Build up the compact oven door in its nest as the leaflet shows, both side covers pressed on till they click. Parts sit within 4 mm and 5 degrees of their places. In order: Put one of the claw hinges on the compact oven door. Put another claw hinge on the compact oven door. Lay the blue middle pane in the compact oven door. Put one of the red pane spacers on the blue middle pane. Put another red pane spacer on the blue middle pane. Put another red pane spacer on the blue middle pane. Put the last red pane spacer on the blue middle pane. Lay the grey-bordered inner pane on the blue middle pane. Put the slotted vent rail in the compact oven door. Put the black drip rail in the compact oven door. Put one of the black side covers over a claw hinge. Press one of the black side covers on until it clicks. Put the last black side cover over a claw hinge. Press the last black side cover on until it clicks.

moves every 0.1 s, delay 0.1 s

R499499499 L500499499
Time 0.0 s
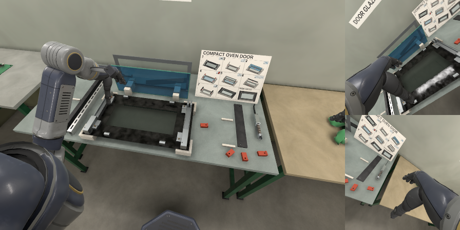C552 R633608321500600500526500597096t515488623i521606624m504606625r487607622l472604602e610609242 L441608367499600500474500404096t515512623i521394624m504394625r487393622l472396602e406611295 E516552

E490500
L499500499 E468499
E446498
E438498
E452499
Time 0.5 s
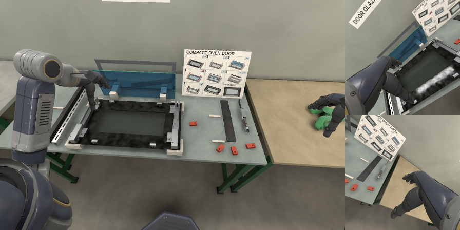C551 R620608339500600500512500599096t515488623i521606624m504606625r487607622l472604602e608609258 L423608357499600500488500401096t515512623i521394624m504394625r487393622l472396602e398611281 E507551

hold
hold
hold
hold
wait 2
R500500499
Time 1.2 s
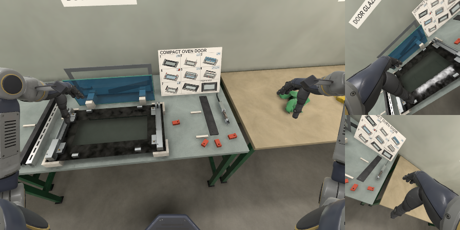C551 R605608354500600500499500600096t515488623i521606624m504606625r487607622l472604602e604609272 L408608346499600500501500400096t515512623i521394624m504394625r487393622l472396602e393611267 E500551

R500502499 L500502498
R500508499e500508500 L500508499e500508501
R500515498e501516501 L500515499e499516502
R500521498e500522501 L500520499e500521501
R500524499e498523499 L500524499e502523499
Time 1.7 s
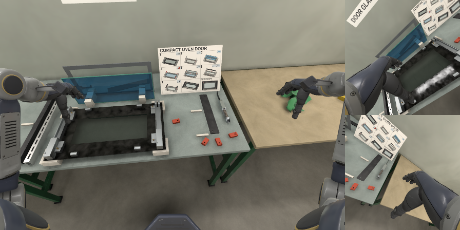C551 R605609354500600500499500600096t515488623i521606624m504606625r487607622l472604602e604608272 L408608346500600500501500400096t515512623i521394624m504394625r487393622l472396602e393610267 E500551

R500524499e498522499 L500525499e502523498
R500521499e499521500 L500522498e501521499
R500519499e500520501 L500519498e500520501
R500519499e500520501 L500519499e500520501
R500519499e500520501 L500519500e500519501
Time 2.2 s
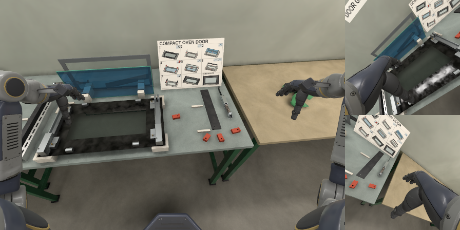C551 R605610354500600500499500600096t515488623i521606624m504606625r487607622l472604602e603610272 L408610346499600500501500400096t515512623i521394624m504394625r487393622l472396602e394611267 E500551

R500519499e500519501 L500519499e500519501
R499518499e501519501 L500518499e500519501
R499518499e501519501 L500518499e499519501
R500519498e500520501 L500519499e500520501
R500519498e500520501 L499519499e500520501
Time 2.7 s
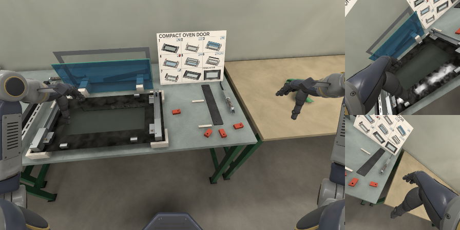C551 R605610354500600500499500600096t515488623i521606624m504606625r487607622l472604602e603609272 L408610346499600500501500400096t515512623i521394624m504394625r487393622l472396602e394611267 E500551

R500515499e502517502 L500516499e498517502
R500509499e503512503 L500509499e497512503
hold
hold
L500500498
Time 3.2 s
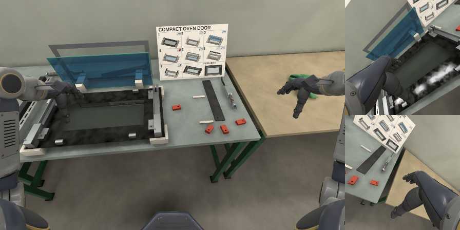C551 R605608354500600500499500600096t515488623i521606624m504606625r487607622l472604602e604609272 L408608346499600500501500400096t515512623i521394624m504394625r487393622l472396602e393611268 E500551

hold
hold
B502500500
B508499502
B518498505
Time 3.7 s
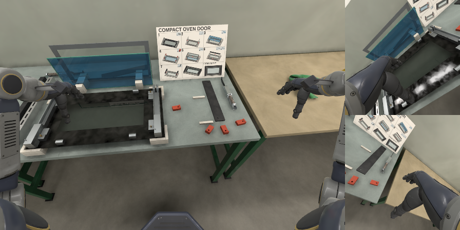C551 R605608354500600500499500600096t515488623i521606624m504606625r487607622l472604602e604610272 L408608346499600500501500400096t515512623i521394624m504394625r487393622l472396602e393611268 E500551

B529497508
B539496510
B546495512
B551495513
B554495513
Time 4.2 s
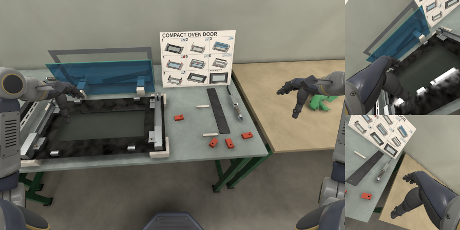C551 R605609355500600500499500600096t515488623i521606624m504606625r487607622l472604602e604609272 L408608347499600500501500400096t515512623i521394624m504394625r487393622l472396602e393611268 E500551

B554495514
B552495514
B548495512
B542495510
B533496509
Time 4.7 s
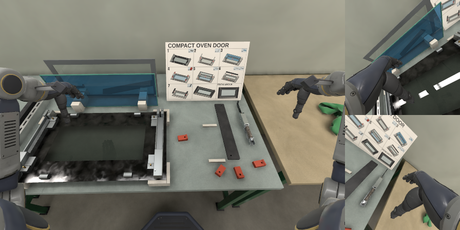C551 R605609354500600500499500600096t515488623i521606624m504606625r487607622l472604602e604609269 L408608346499600499501499400096t515512623i521394624m504394625r487393622l472396602e393611265 E500551

B523498507
B513499503
hold
hold
hold
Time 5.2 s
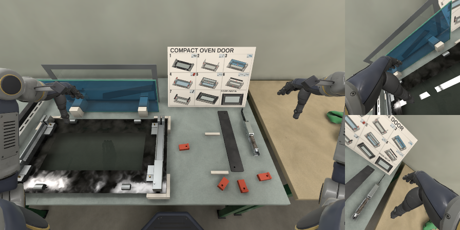C551 R605608353500600500499500600096t515488623i521606624m504606625r487607622l472604602e604610271 L408608345500600500501500400096t515512623i521394624m504394625r487393622l472396602e393611267 E500551

hold
hold
hold
hold
hold
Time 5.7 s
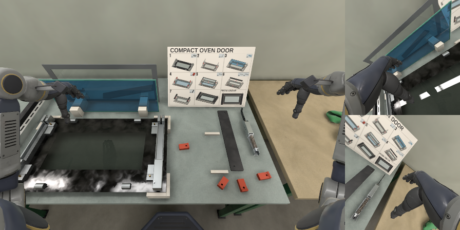C551 R605609354500600500499500600096t515488623i521606624m504606625r487607622l472604602e604610272 L408608346499600499501499400096t515512623i521394624m504394625r487393622l472396602e393611267 E500551

R500499498
Rr500499500
Ri501500500m501500500r500482501l500495503
Ri502500500r501452490l503467506 L500500500
Ri502500500m502500500r502438461l507440489
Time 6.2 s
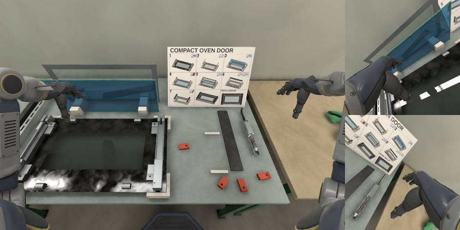C551 R605609354500600500499500600096t515488623i522605624m505606625r488584622l473594607e604610272 L408608346500600500501500400096t515512623i521394624m504394625r487393622l472396602e393611268 E500551

Rr502457449l507443460
Rr501483462l502471455
Rr501498481l500496471
Rl500502489
R499500499500499500500t500503501i500494501m500497500r500500495l501500496
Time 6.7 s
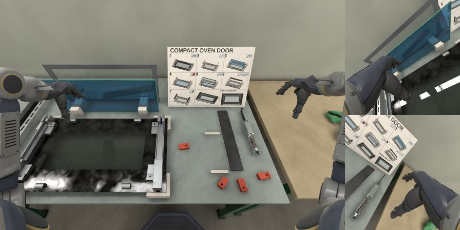C551 R605608354500600500499500600096t515488623i523606624m506606625r490540569l478539563e604610272 L408608346499600500501500400096t515512623i521394624m504394625r487393622l472396602e393611268 E500551

R498503499500495500500t500511501i500485501m500488500r500500498
R496507499500490500500t500511501i501486501m500488500
R493512499500483500500t500513500i501489500m500488500
R491517498500476500500t500511500i500489500m500488500
R490520498500471500500t500512500i500489500m500488500
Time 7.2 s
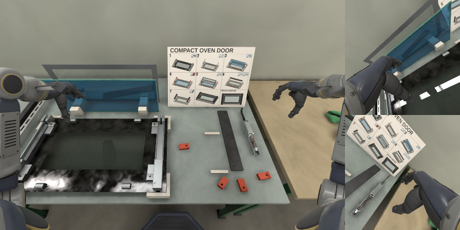C551 R602614354500600500474501597069t515504624i524586626m506590625r490540566l479539560e603611271 L408608346499600500501500400096t515512623i521394624m504394625r487393622l472396602e393611268 E500551

R489521498500470500500t500511500i500496500m500489500
R488522499500469500500t500504500i500496500m500495500
R488522499501469501500t500503500m500496500
R488521498501469501500i500498500l500500499
R488521498500469500500t500513499i499494499m500493499r500501498l500500498
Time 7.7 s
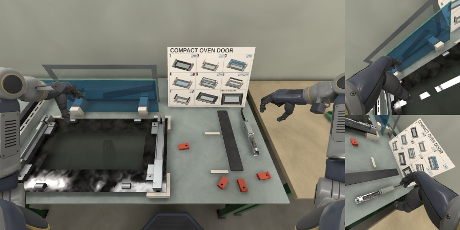C551 R596626354500600500425500566051t515513624i524579626m506579625r490540566l479539560e602611274 L408608346499600500501500400096t515512623i521394624m504394625r487393622l472396602e393611268 E500551

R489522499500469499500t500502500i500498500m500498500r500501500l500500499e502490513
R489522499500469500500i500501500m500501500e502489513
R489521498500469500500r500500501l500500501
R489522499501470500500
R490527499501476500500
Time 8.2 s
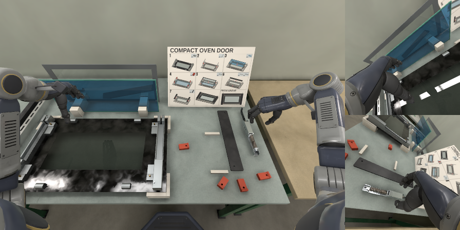C551 R590637353500600500402500519047t515516624i524578625m506578625r490541566l478539559e602607280 L408608346499600500501500400096t515512623i521394624m504394625r487393622l472396602e393611268 E500551

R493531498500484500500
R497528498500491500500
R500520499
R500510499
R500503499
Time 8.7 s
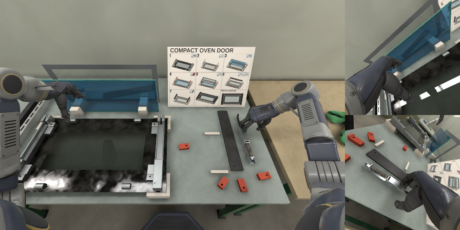C551 R588651353500600500400500497048t515515624i524578625m506578625r490541566l478539560e599607284 L408608346499600500501500400096t515512623i521394624m504394625r487393622l472396602e393611267 E500551

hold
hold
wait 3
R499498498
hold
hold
